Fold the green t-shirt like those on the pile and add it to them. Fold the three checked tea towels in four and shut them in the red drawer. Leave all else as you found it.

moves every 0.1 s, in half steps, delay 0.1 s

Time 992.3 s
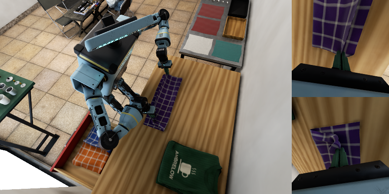C560 R501757355537592490411538525002e442695296 L533757457527594478412533535002e521679542

R493516503e488522503 L492516504501500498500e492528504
R496508502 L496508502501500498500e493516503
hold
L500502500
hold
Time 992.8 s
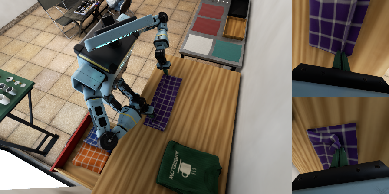C560 R500760356539591489412541525002e439699297 L531760458528594479413534535002e519684542

hold
R514480495500500503500e502504501 L517476493500500503500
R527458490501500508500e505508504 L534452487498502506500
R532452486502500511500e511502505 L539446484497502508500
R534454487503500510500 L542446483499500509500
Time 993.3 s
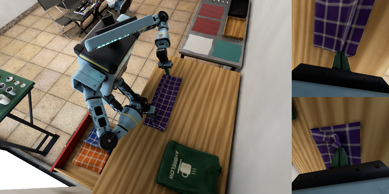C560 R503756355536593490411538525002e440700297 L535755457526594479412532535002e520682542

R541458485503500510500 L548450481501502508500
R548460481503500510500 L558452478503502507500
R554464480503500510500 L562454476501500506500
R554468480501500508500 L560458474501500506500e526478467
R548478481501500506500 L555472478502500504500
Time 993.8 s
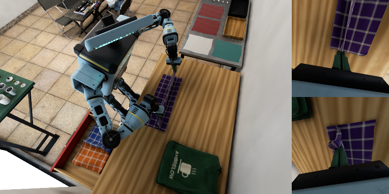C560 R515744350527596493408528526002e447695298 L549742451519596479410526536002e525676537

R544490483502500504500 L552486479502500504500
R542496483502500504500e523488512 L548494481502500504500
R535498486500500503500 L542496483500500503500
R500504500 L506504499
R463512513500500497500 L465516514500500497500
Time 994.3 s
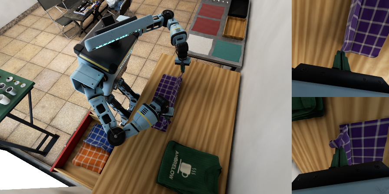C560 R527741345522597494406523527002e454692301 L563737445515597481409522536002e531673529

R447512519498500496500 L448518521499498494500
R446514520498500496500 L445520522499498494500
R454522519499500494500 L452528519498500496500
R462528515499500494500 L454538519
R465532514499500494500e480512493 L454540519500500497500
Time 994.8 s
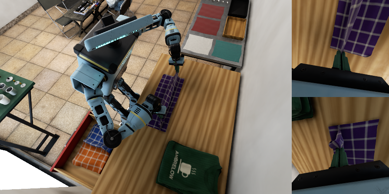C560 R515745350526596493407527526002e447696299 L551743450519596480410525535002e526676536

R465532514497500493500 L456540517498500496500e483512520
R472528512497500493500 L463536513498500496500e488508513
R479526509499500492500 L473530510498500496500
R480530508499500492500 L475532511500500497500
R483526507497500490500e478528504 L479528509499500494500
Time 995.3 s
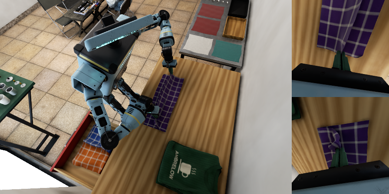C560 R506754353533594491409534526002e441700298 L540753454522595478411529535002e522680540

R486522505497498493500e479530505 L483524507
R492516504498500496500e484524506 L489518505498500496500
R496514502498500496500e486520505 L493516503498500496500
R494514501499500494500e485518504 L495514504498500496500
Re489512502 L496510502
